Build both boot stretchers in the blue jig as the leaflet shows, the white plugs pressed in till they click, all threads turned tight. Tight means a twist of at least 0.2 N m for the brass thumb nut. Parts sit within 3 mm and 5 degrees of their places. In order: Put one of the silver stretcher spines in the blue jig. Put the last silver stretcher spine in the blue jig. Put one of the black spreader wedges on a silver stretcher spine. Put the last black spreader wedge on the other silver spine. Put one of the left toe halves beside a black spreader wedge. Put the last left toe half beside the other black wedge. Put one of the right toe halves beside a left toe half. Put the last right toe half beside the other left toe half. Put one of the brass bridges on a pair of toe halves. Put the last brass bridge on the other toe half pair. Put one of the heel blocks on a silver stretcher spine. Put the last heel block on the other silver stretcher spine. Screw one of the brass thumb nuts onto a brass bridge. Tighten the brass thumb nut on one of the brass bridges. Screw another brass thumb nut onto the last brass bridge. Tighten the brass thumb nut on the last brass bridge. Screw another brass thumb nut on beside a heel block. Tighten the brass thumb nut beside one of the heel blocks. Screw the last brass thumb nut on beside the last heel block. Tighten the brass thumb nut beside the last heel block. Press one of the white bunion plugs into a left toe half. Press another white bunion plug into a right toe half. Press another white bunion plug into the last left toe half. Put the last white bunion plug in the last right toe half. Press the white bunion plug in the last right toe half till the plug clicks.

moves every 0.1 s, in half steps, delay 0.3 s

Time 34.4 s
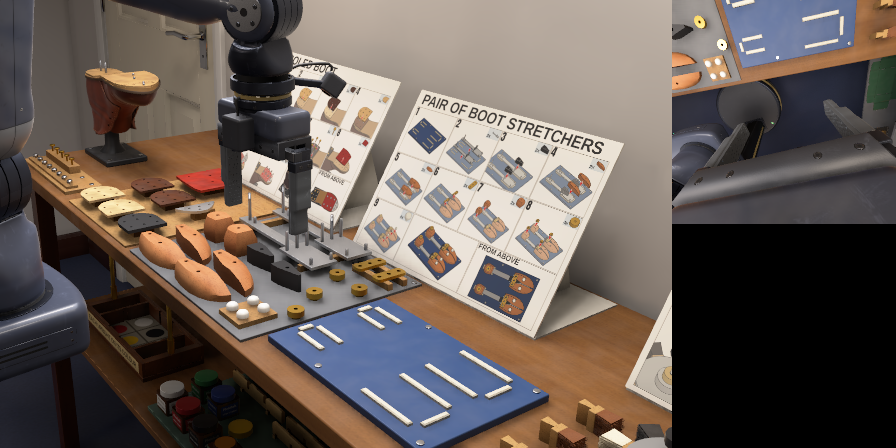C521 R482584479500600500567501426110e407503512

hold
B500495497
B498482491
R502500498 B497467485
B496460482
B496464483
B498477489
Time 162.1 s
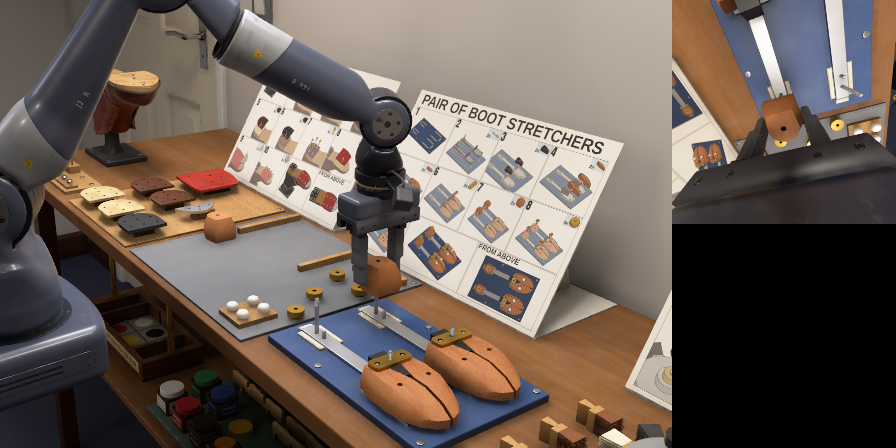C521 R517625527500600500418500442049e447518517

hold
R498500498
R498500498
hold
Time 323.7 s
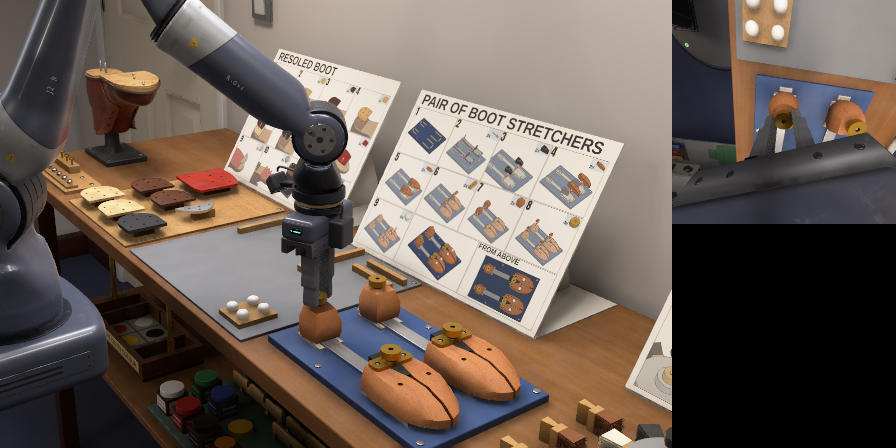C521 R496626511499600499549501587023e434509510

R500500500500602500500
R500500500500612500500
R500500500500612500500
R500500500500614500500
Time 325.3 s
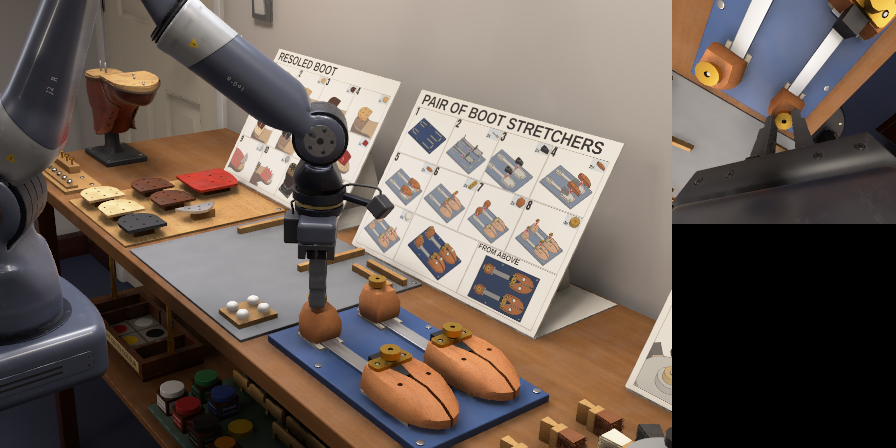C521 R496626511499600500476500403023e435509510

R500502502500614500500
R500502502500612500500
R500502502500614498500
R500502502500614498500
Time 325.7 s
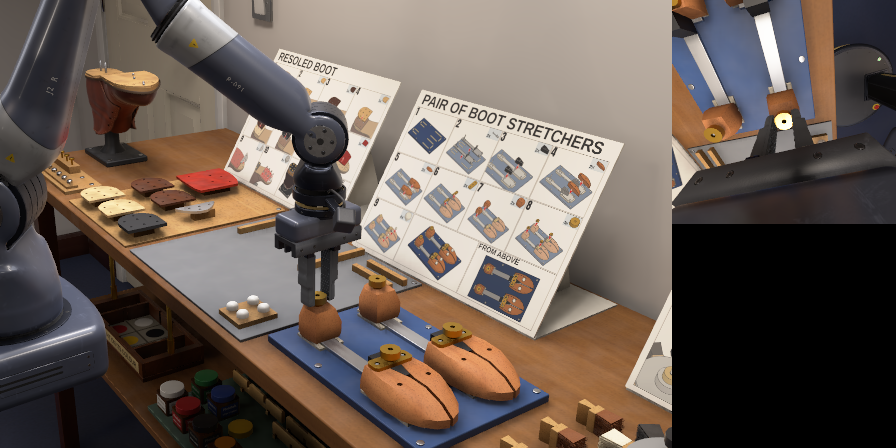C521 R496626511499600501407499463023e435509510

R500502502500614498500
R500502502500614498500
R500502502500614498500
R500502502500614498500
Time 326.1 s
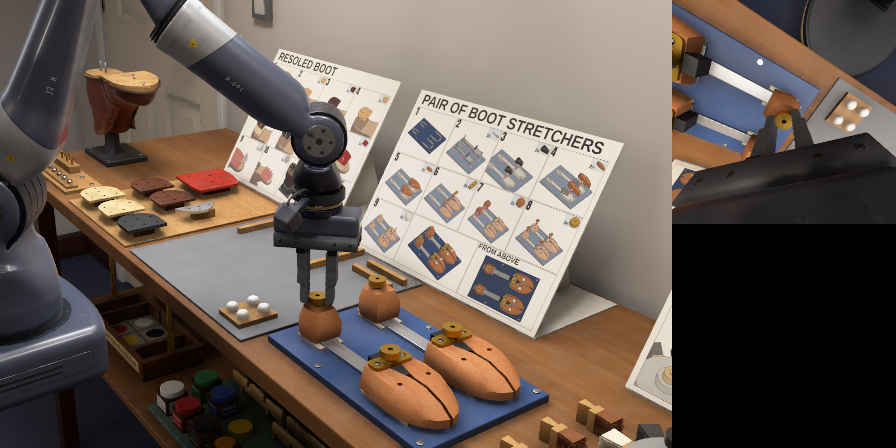C521 R496626511499600500407499536023e434509510

R500502502500590498500
R500502500500544498500
hold
hold
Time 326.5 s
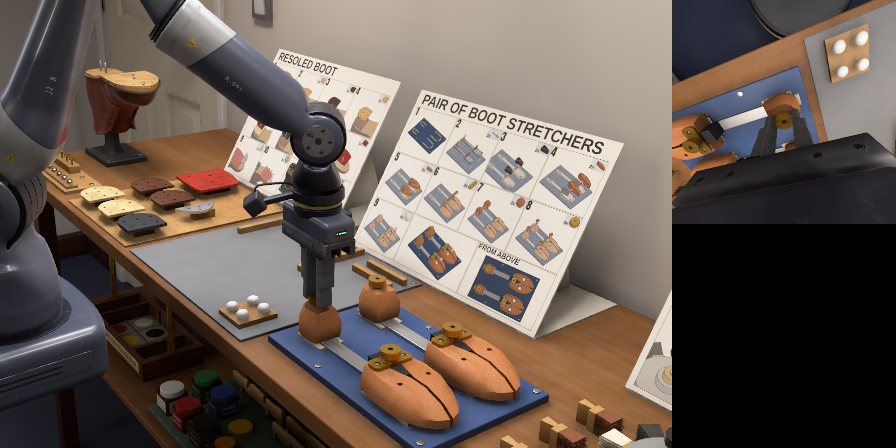C521 R496627511500600500469500595023e434509510

R500502502500500500510
hold
hold
hold
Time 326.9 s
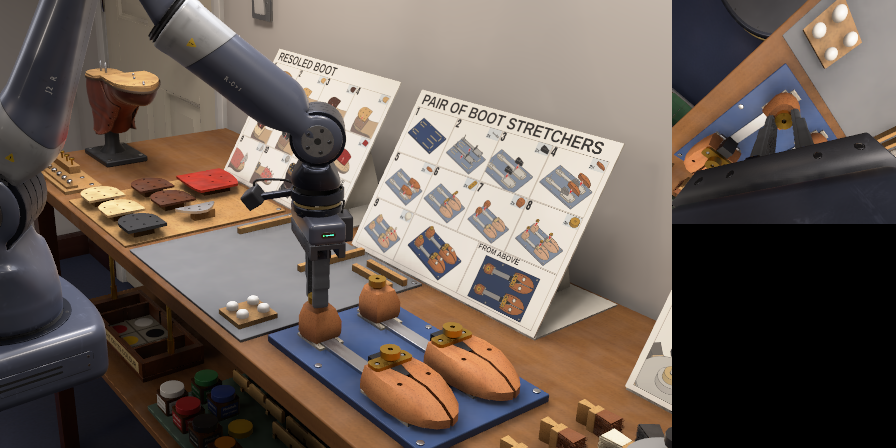C521 R496627511500600500474500596028e434509510

R500498498500492498500
R500498498500452500500
R500500500500410500500
R500500500500390500500
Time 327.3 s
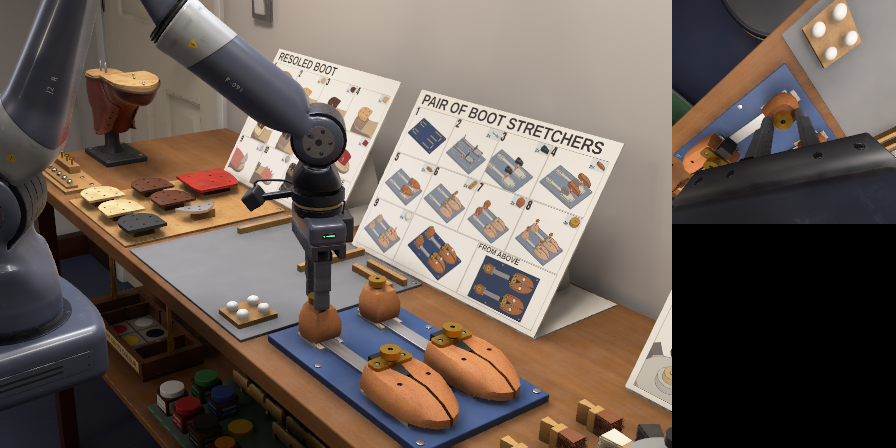C521 R496627512500600500473500596033e434509510

R498500500500388500500
R498498500500386500500
R500498500500386500500
R500498498500386500500
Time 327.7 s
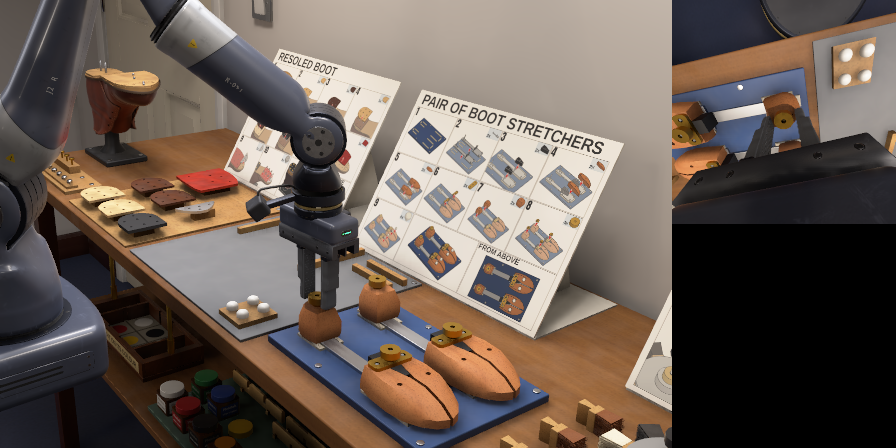C521 R496627511500600500420500560033e435509510

R498500498500386500500
R498500500500386500500
R500500500500386500500
R500498500500388502500
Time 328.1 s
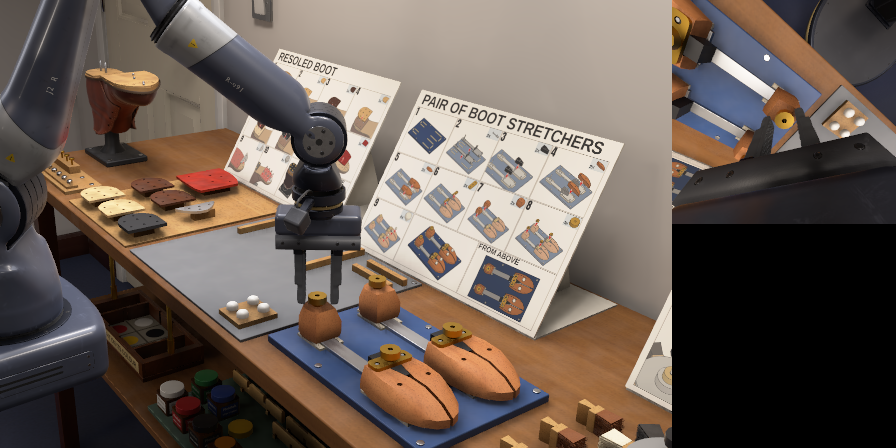C521 R496627511500600501402500480033e435509510

R500498498500386502500
R500500500502388500500
R498500500502388500500
R498500500500386500500
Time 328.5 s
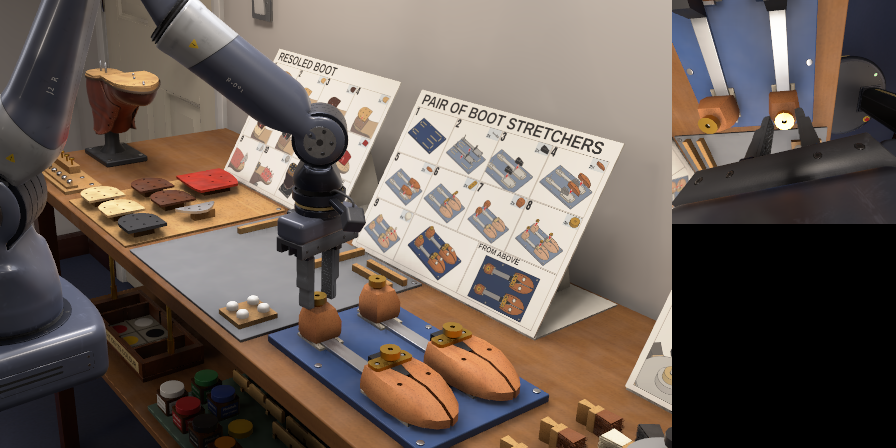C521 R496627511498600501450500413033e435510510

R500498498500388500500
R500498500500388500500
R500498500500386500500
R498500500500386500500
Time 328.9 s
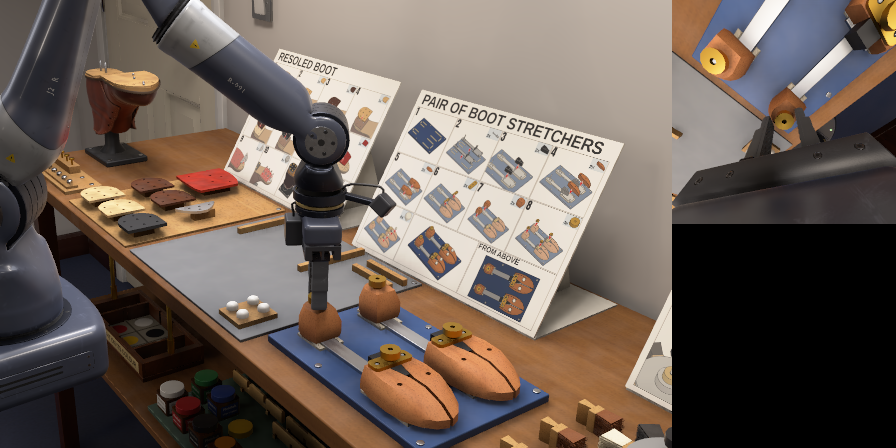C521 R496627511498600500532501405033e435510510

R498500498500386500500
R500500498500386500500
R500498500500386500500
R500498500502386500500
